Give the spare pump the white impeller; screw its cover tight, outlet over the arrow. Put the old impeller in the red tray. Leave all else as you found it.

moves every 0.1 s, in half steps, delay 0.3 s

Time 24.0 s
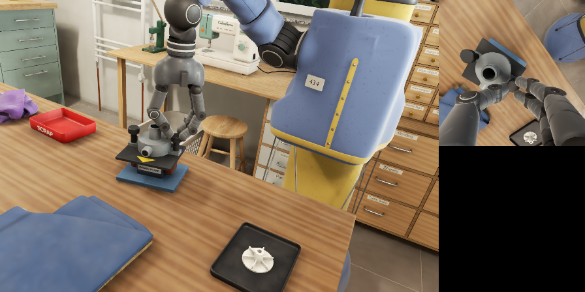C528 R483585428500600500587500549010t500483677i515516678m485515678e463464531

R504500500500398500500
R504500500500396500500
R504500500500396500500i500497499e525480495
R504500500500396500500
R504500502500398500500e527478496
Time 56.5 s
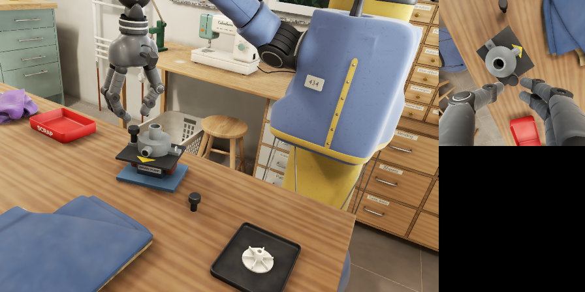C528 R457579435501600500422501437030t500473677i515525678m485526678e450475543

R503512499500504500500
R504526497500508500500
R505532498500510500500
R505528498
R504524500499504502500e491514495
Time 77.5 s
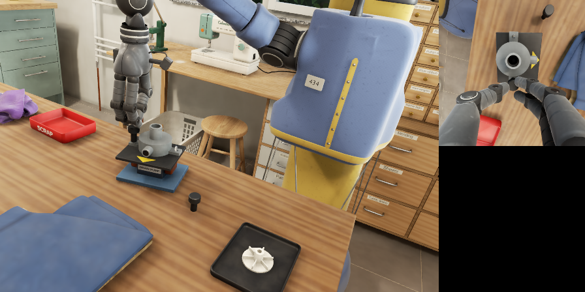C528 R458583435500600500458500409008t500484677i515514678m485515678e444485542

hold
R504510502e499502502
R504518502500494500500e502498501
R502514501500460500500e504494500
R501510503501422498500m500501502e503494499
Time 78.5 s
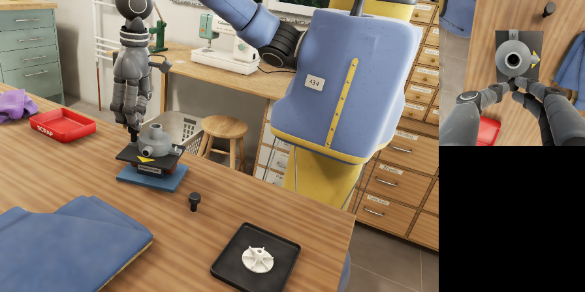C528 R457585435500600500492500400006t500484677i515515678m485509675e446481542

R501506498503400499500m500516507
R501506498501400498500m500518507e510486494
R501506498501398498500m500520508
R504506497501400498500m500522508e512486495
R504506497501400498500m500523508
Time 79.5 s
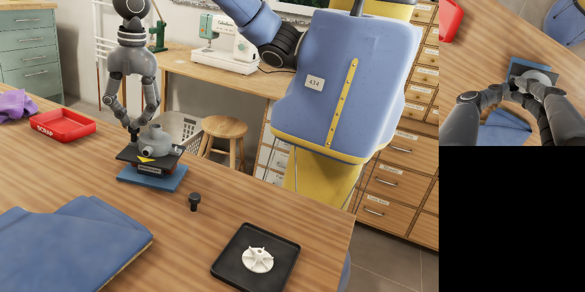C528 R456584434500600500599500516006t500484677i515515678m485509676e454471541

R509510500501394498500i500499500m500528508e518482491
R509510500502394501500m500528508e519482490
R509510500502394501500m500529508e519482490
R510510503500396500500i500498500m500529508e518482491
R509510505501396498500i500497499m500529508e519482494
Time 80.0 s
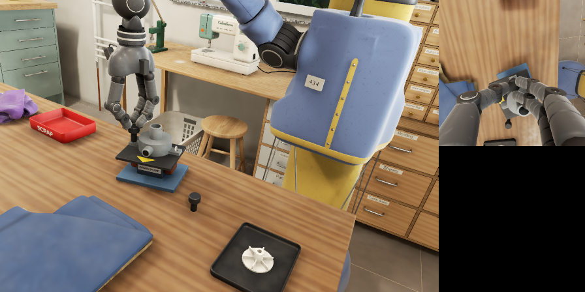C528 R456584434500600500554500584007t500484677i515516678m485511676e458466540

R508512506500396500500m500529508e513488493
R507512508502398501500i500496499m500529508e503498495
R505512507500398500500e495506497
R504512509501398498500i500495498e491510500
R503514508501400498500m500528507e491510500
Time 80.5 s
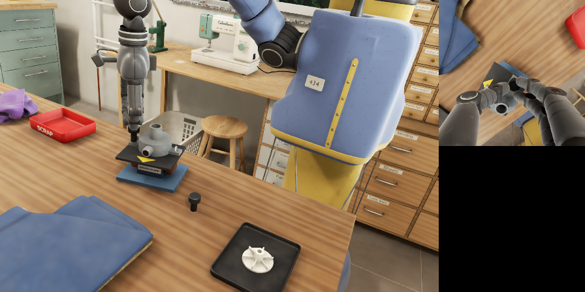C528 R458584433500600499455500589010t500484677i515518679m485514677e465458539

R503514508500400500500e488512501
R501514507500400500500i500501500e488512501
R499514506501416498500i500502501e481518501
R497514505501446498500m500526506e471528503
R498508504e470530505
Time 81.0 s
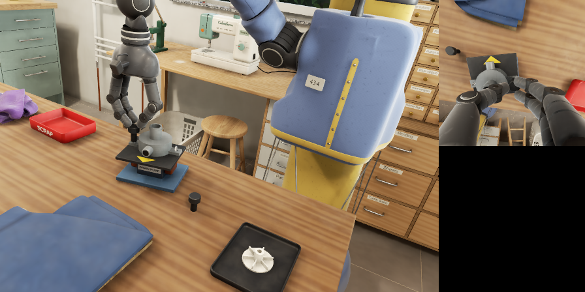C528 R459583434500600500402500519008t500484677i515513677m485516679e466458539

R498498504500506500500i500501500
R500490500500538500500m500505501
R503488499500574500500i500503501m500482495
R504492497499596502500m500477494
R504496497499602502500e476528499
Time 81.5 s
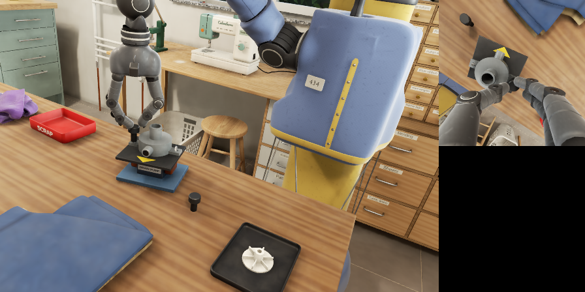C528 R458584435500600500400500493020t500484677i515513677m485539684e462462541

R504498497499602502500m500492498
R501498498499602502500
R501498498500602500500e479526498
R500498500500604500500
R500496500499604502500
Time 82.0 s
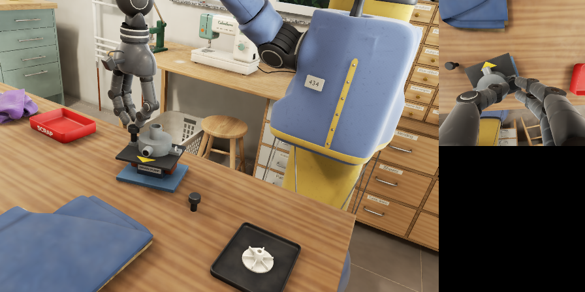C528 R458582434500600500424500565010t500484677i515515678m485517679e457467541

R500498500499602502500e480526499
R500498500499602502500
R502496501499602502500
R501498503500600500500e483524498
R501498503500598500500
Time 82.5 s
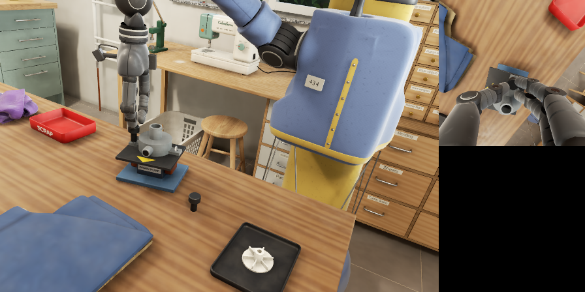C528 R457582434500600500517500599009t500484677i515515678m485515678e451474541

R502498501500598500500
R502498501499598502500e488522498
R503498504499598502500
R504496505500600500500e489518499
R503498504500600500500
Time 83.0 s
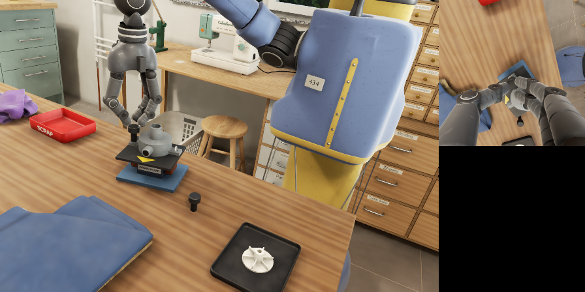C528 R457583434500600500588500547009t500484677i515515678m485515678e447480542

R504498502500598500500
R504498502500596500500e488520496
R503496504499598502500
R505498503499598502500e490516497
R505498503500596500500e497506496
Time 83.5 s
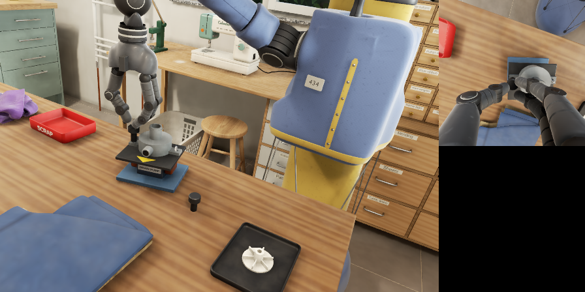C528 R457583435500600500595500467009t500484677i515515678m485515678e445484542

R505498503500592500500e499502497
R506496501500590500500
R506496501500590500500e504494500
R504498502500592500500e509486500
R506496501499594502500
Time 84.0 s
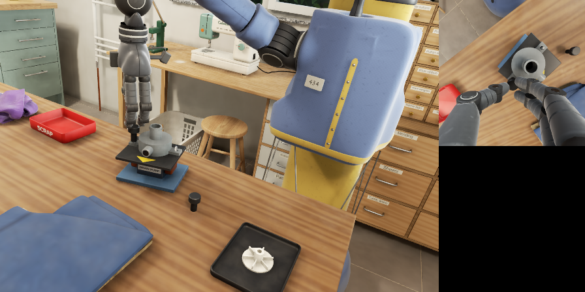C528 R457583435500600500535500406009t500484677i515515678m485515678e444485542

R504498500499594502500e490516497
R503498499499568502500
R503496499500532500500
hold
hold
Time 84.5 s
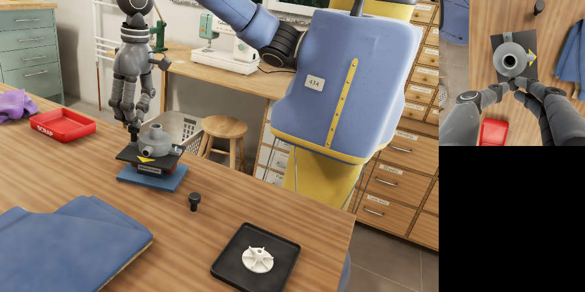C528 R458583435500600500447500415009t500484677i515515678m485515678e444485542

R504510502e500500500
R504520502500492500500e503498499
R502514501500458500500e504494500
R502504501500424500500e504492500
R502502501500406500500m500499499
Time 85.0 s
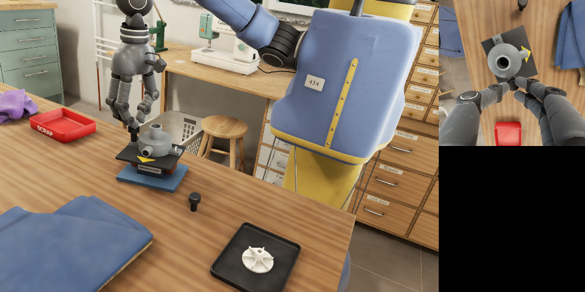C528 R458584435500600500442500419010t500484677i515515678m485516679e444485542

R500502500501400498500m500498499e507488499
R500500500501398498500
R500500500500398500500m500498500e510486498
R500500500500400500500t500500499
R501500498500400500500e511486497
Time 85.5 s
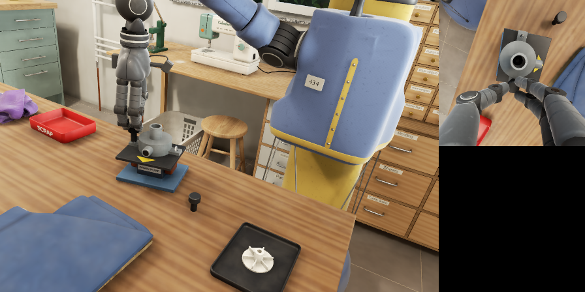C528 R457585435500600500510500401010t500483677i515515678m485516678e447481542

R501500498501400498500
R501500498500400500500e513484493
R501500498500400500500i500499500
R501500498500400500500t500504498i500497499m500497499e515482492
R502500496500400500500t500505499
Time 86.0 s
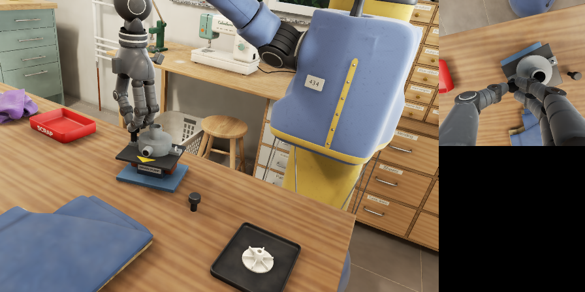C528 R457585435501600500584500446010t500482676i515515678m485515678e450476542

R504500497500400500500e517480493
R504500497500398500500t500504499
R504500497500396500500
R505500498500394500500i500496499e520480492
R505500498500394500500
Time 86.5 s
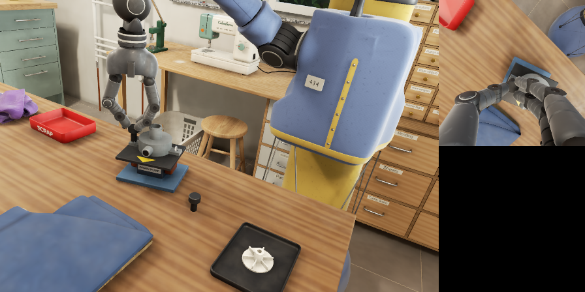C528 R457585434500600500594500533009t500483676i515515678m485514678e455470541

R505500498500396500500
R505500498500396500500e520478492
R507500499500396500500
R506500501500398500500m500496499e524476492
R506500501500400500500
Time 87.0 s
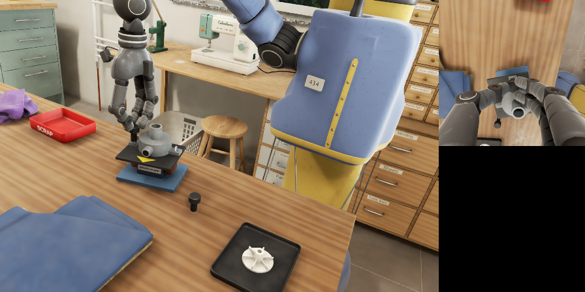C528 R457585434500600500528500596009t500484676i515515678m485515678e461463540

R506500501500400500500e506496497
R506500501501400498500e493506501
R504500502501400498500i500495498e490508502
R505500503501400498500e493506501
R505500503500400500500e495506502
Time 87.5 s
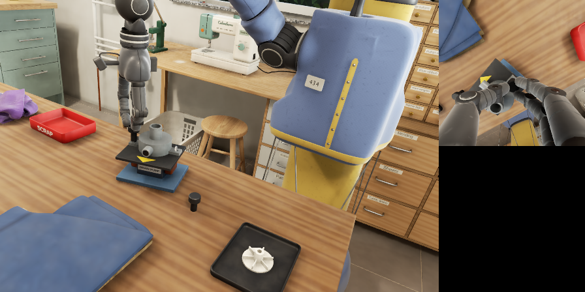C528 R458585434500600500441500581009t500484676i515516678m485514678e465459539

R505500503500400500500e495506502
R504500502501414498500e488512501
R504500500501442498500e477522501
R504496500e476524503
R504484500500504500500
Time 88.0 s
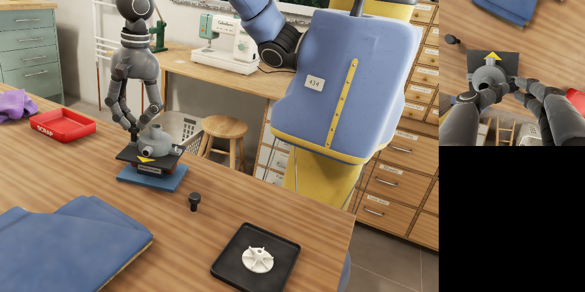C528 R458585434500600500400500504009t500484676i515516678m485514678e465459539

R505478498500534500500t500504499i500496499
R505482498500570500500
R504492497499592502500t500497502i500502501m500502501
R499498497499600502500t500496502e473530499
R501498498499600502500
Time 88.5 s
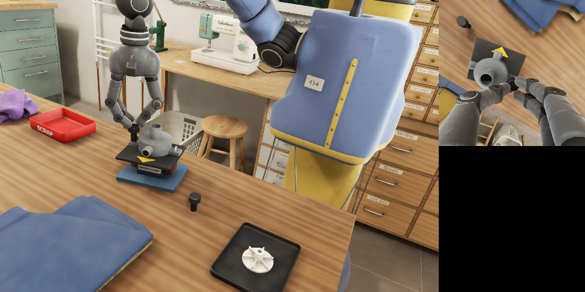C528 R458582434500600500400500504003t500487675i515513677m485512677e461463541

R503496499500600500500e478526500
R503498499500600500500m500501500
R501498498499602502500
R499498497499602502500e480526499
R500498500499600502500
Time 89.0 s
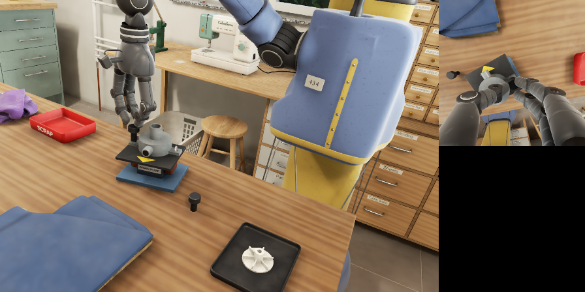C528 R458582434500600500442500581008t500484677i515515678m485514678e455469541

R502496501499600502500
R502496501500600500500e483524498
R499498502500602500500
R499498502500600500500
R501498503499600502500e485522499
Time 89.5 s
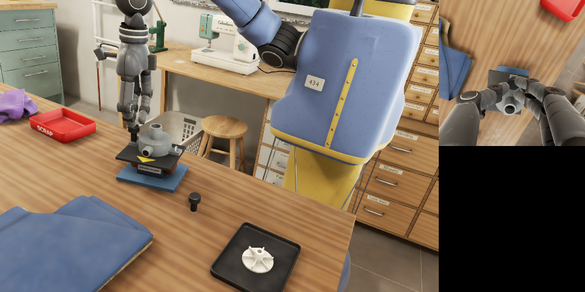C528 R457582434500600500530501595009t500484677i515515678m485515678e451475541

R503498504499600502500
R503496504500600500500e488520496
R503496504500602500500
R504496502500602500500
R504498502500600500500e488520496
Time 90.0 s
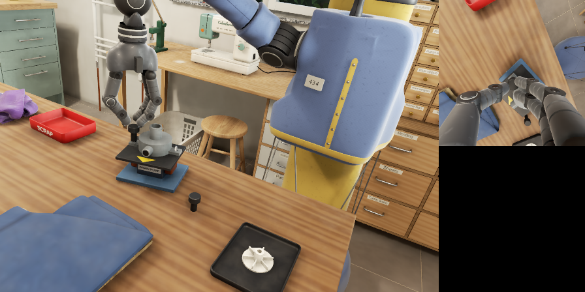C528 R457582434500600500591501542009t500484677i515515678m485515678e447479542

R504498502499600502500
R505496503501600503500
R504498505500598500500e490518497
R505498503500596500500e498502499
R505496503500594500500
